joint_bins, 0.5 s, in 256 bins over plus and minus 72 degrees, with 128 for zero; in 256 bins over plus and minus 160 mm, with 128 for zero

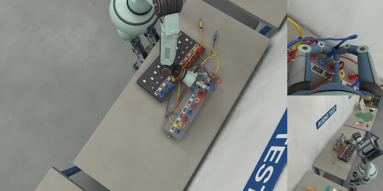R joints 40 39 111 126 68 -70, 575 -264 1018, 97 16 -18, 17 -98 6, 8, tips 0 -17 132, 9 7 130, -2 6 131. Torso joints 277. Base. Camera 433 -695 2143, -11 17 -98, 84 54 0

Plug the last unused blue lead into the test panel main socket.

128 128 128 128 128 128 0 128 131 126 124 126 124 132 125 124 128 128 128 128
